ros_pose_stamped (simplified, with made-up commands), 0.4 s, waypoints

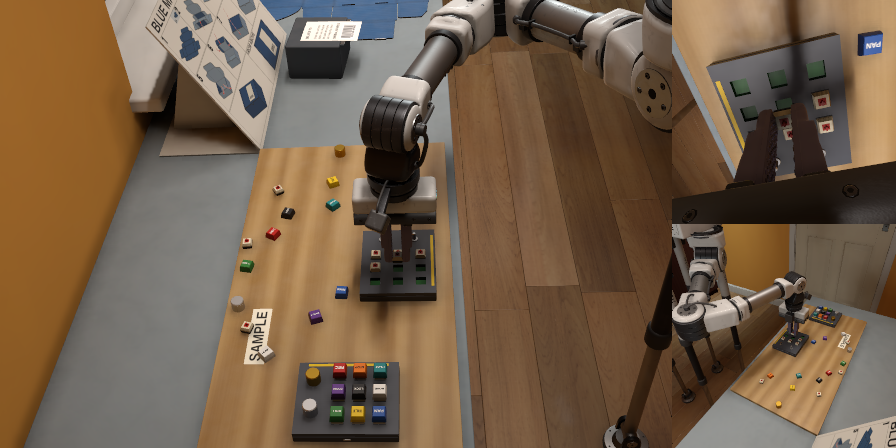R 600 23 65, 0 0 -100, 100 -1 0, 14. Base. Camera 570 855 885, 10 -73 -67, -99 -5 -9
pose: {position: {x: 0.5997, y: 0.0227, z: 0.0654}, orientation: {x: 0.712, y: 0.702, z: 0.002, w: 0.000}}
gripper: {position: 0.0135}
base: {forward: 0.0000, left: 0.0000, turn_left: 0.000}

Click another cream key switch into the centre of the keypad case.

pose: {position: {x: 0.5998, y: 0.0228, z: 0.0468}, orientation: {x: 0.712, y: 0.702, z: 0.002, w: 0.000}}
gripper: {position: 0.0000}
base: {forward: 0.0000, left: -0.0002, turn_left: 0.000}
